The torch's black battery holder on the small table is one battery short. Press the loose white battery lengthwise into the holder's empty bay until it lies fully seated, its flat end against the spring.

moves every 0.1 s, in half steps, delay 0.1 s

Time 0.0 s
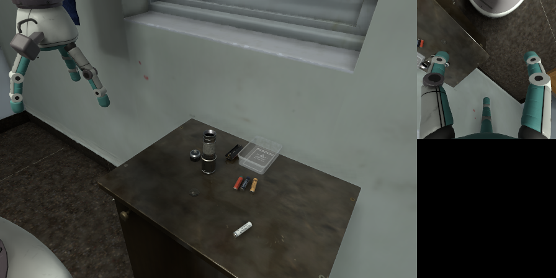C535 R448547349500600500406500533119t500431623i559534623m441534623e450456303

R502500499
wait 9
R502504499
R502516499e500516500
R502532499e499534498
R502546499e500548500
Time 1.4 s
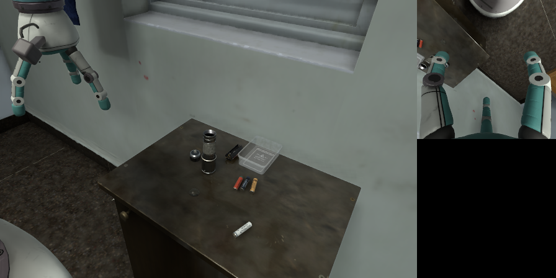C535 R448551348500600500406500533119t500431623i559534623m441534623e450459303

R502556499e499550506
R502552499e499548506
R502546499e499546503
R502542499e500544500
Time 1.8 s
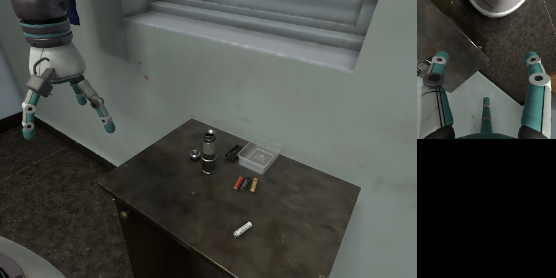C535 R448563349500600500406500533119t500431623i559534623m441534623e450469304

R502542499e500544500
R502542499e499544498
R500540500e501544497
R500532500e500542493
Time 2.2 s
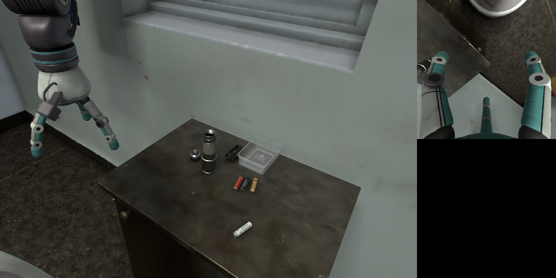C535 R448571349500600500406500533119t500431623i559534623m441534623e450478304

R502516499
hold
hold
hold
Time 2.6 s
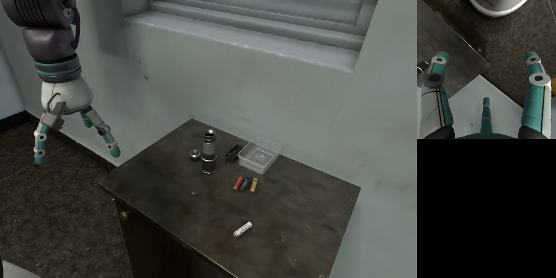C535 R448572349500600500406500533119t500431623i559534623m441534623e450481303

hold
R515500497500506500500t500508500i492495500m508495500
R533500496500512500500t500512500i490494500m510494500
R553500494500518500500t500511500i490494500m510494500
R571500495500524500500t500509499i491495499m509495499
